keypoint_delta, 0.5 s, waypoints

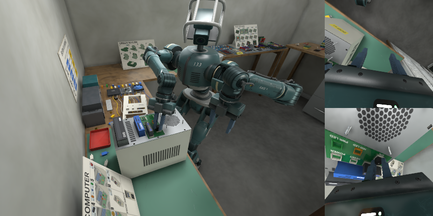R -10 496 515, -16 91 -38, 92 0 -40, 17. L 238 434 464, 0 100 0, 69 0 -72, 64. Base. Camera 759, 1 60 80, 100 -2 0

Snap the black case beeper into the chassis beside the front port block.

R501491500505500497490500503 L500499501499500498500501499 B500500500
